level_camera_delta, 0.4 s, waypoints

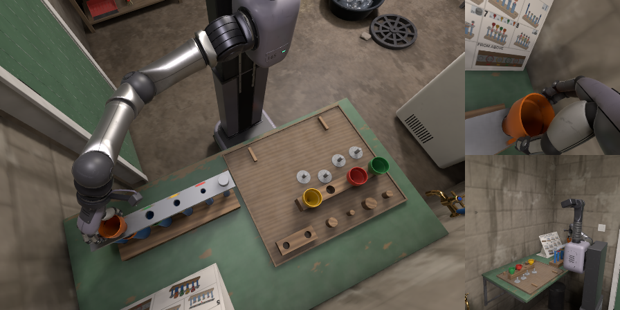R -325 613 51, 1 100 -1, -55 0 -84, 51, tips 11 8 105, 20 72 106, 5 71 105, -8 36 47. Base. Camera 869, -3 93 36, 100 3 0

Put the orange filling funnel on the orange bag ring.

R500512500500500500485t501518498i499490500m500492499r500500500 B500500500
